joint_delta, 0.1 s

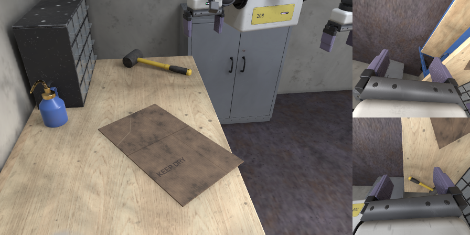R joints 20 119 -13 130 117 -79 29, 305 -431 275, 0 0 -100, 0 -100 0, 94. L joints 99 7 -84 85 98 -97 79, 504 -60 252, 0 0 -100, 0 -100 0, 94. Torso joints 361. Base. Camera 1137 -829 573, -77 29 -57, 34 94 0

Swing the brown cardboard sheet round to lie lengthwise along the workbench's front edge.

R509496484494493498485500 B500500500
